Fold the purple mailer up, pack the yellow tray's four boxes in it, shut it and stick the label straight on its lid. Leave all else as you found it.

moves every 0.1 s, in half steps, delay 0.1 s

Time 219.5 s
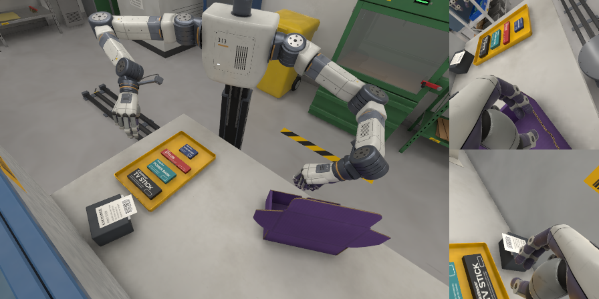C548 R426646397503594466507466406019t515530624i523563626m506563625r490540566l478539560e377600505 L578659357503600498592496462024t515473624i523434625m507434625r491460566l479461559e632612418

B480455499
B485465499
B489475500
B494487500
hold
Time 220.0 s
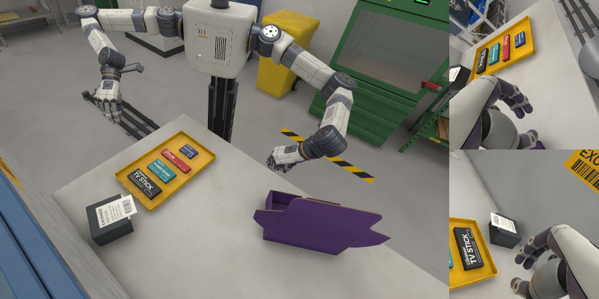C548 R407646413503594466506466406019t515530624i523563626m506563625r490540566l478539560e359600521 L559659373504600498592496462024t515473624i523434625m507434625r491460566l479461559e614612433

hold
hold
hold
hold
hold
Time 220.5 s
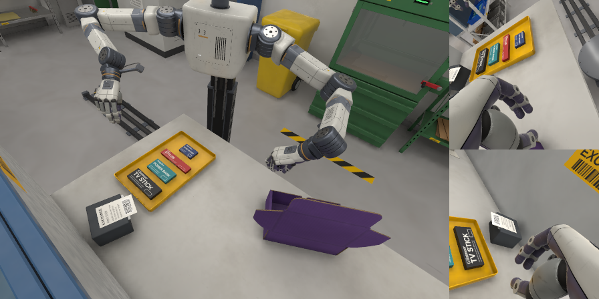C548 R408646413502594466506466406019t515530624i523563626m506563625r490540566l478539560e358600521 L559660373503600498592497462024t515473624i523434625m507434625r491460566l479461559e613612433

hold
hold
L478500506500488500500t500507500i500492500m500492500
L448498515500476500500t500519500i500481500m500481500
L424498523500466502500t500528500i500471500m500471500
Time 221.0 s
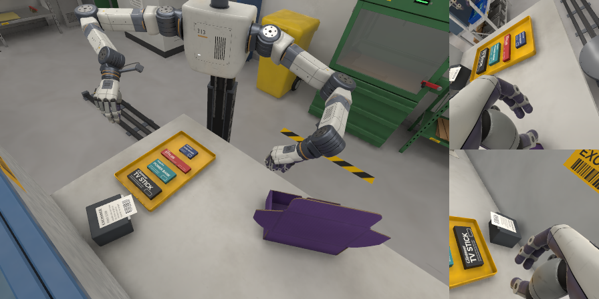C548 R407645413502594466506466406019t515530624i523563626m506563625r490540566l478539560e358600521 L557659373503600498594496465026t515474624i523433625m507433625r491460566l479461559e613612434

L410498529500458502500m500478500
L404498531500454502500t500513500
L400498529500452502500
L398500529500452502500e492500490
L396498531498452504500
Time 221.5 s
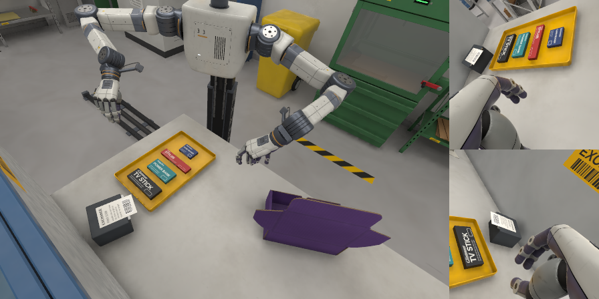C548 R407645413502594466506466406019t515530624i523563626m506563625r490540566l478539560e358600521 L537659380503600500600497497082t515502624i523404625m507405625r491460566l479461559e614613435

L398496531498452504500
L398498531500452502500
L398498529500452502500
L400498529500452502500
L400498529500452502500
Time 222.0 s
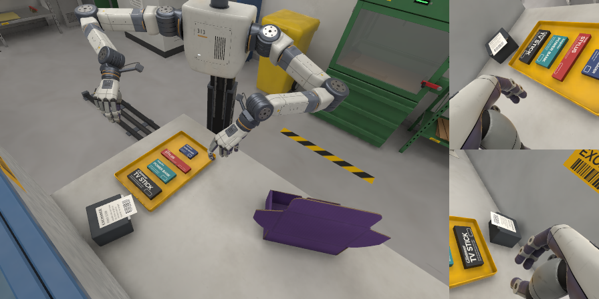C548 R407645413502594466506466406019t515530624i523563626m506563625r490540566l478539560e358600521 L507658388502600500590498544083t515502624i523404625m507404625r491460566l479461559e605617427

L406498527498454502500
L420498525498460502500
L442498519500472502500
L470498508500484502500
L492500502
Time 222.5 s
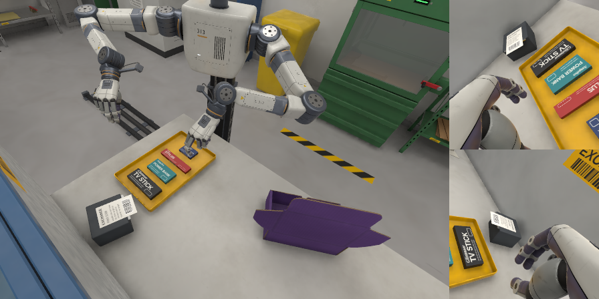C548 R407646413502594466506466406019t515530624i523563626m506563625r490540566l478539560e358600521 L486658395500600500569500572083t515502624i523404625m507404625r491460566l479461559e584624417

hold
hold
hold
L498500500
L488504498t500496500i500503500m500502500
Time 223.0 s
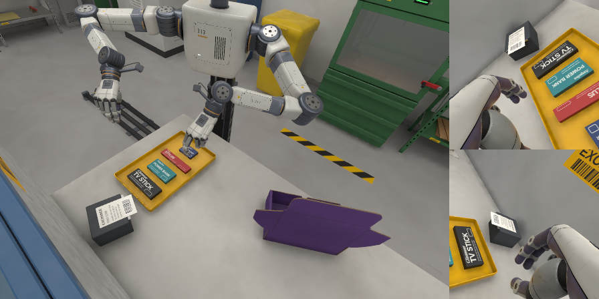C548 R407645413502594466506466406019t515530624i523563626m506563625r490540566l478539560e358600521 L484658395499600500566501575083t515502624i523404625m507404625r491460566l479461559e582625416

L470512494t500487501i500507501m500507500r499500498l500500499
L448522491t500495501i500503501m500503501r499500500l500499500
L428530487t500502500i500499500m500500501l500500501
L416534485i500498499m500497500r500500501l500500501e420514485
L414536483e418510487
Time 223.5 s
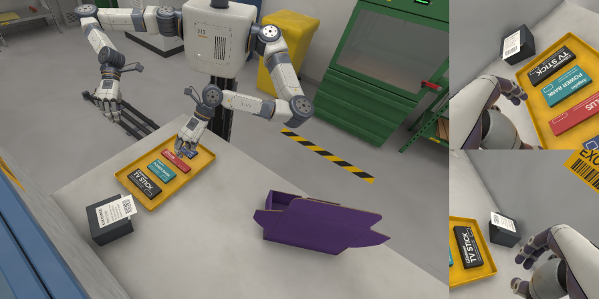C548 R407645413502594466506466406019t515530624i523563626m506563625r490540566l478539560e358600521 L473662394499600500566500575073t515496625i523408626m507408626r490460566l479461559e572628414

L416534483
L418534485
L428528487
L440524489
L462514493
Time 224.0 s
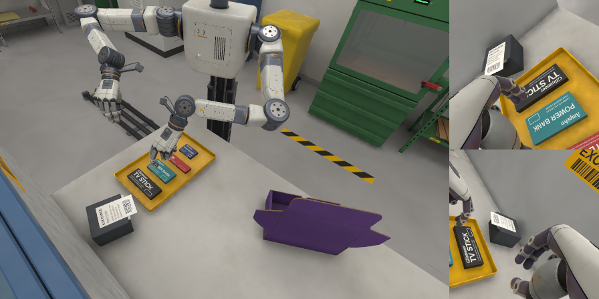C548 R407645413502594466506466406019t515530624i523563626m506563625r490540566l478539560e358600521 L452671390500600500566500575078t515500625i523407625m507406625r490460566l479461560e551631412

L484506498
hold
L502500500
hold
hold
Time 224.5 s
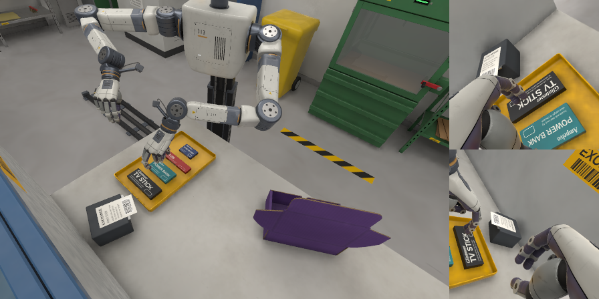C548 R407645413502594466506466406019t515530624i523563626m506563625r490540566l478539560e358600521 L447673389499600500566500575078t515500625i523407625m507406625r490460566l479461560e546632413

L500520498t500497499i500503500m500503500
L502540498t500492501i500507501m500505500r500500499l500500499
L504556498t500498500i500502500m500503500r501500500l501500500
L502556498500500500500r500500501
L502550498r500500501e500514508
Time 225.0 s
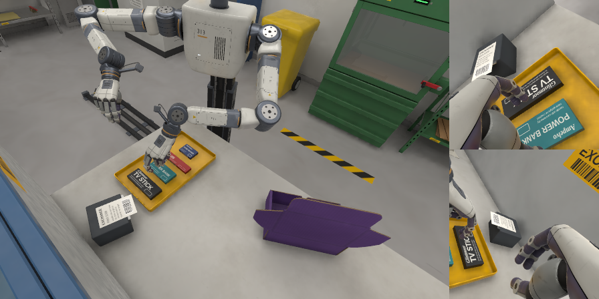C548 R407645413502594466506466406019t515530624i523563626m506563625r490540566l478539560e358600521 L447680388499600500566500575069t515495625i523412626m507410625r490460566l479461559e547635414

L500540500i500499500
L500534500
L500530502
L502518500
hold
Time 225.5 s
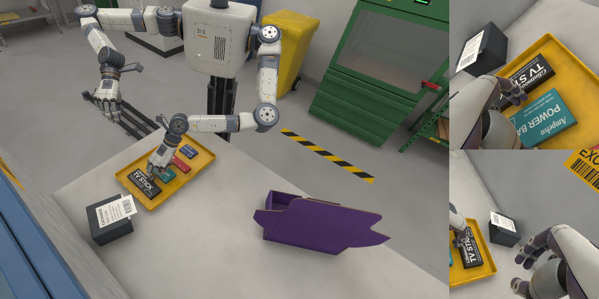C548 R407646413502594466506466406019t515530624i523563626m506563625r490540566l478539560e358600521 L447691388500600500566500575072t515497625i524409625m507410625r490460566l479461560e547639417

hold
hold
Lt500489500i500513500m500512500
hold
Lt500490500i500512500m500512500
Lt500503500i501500500m500501500
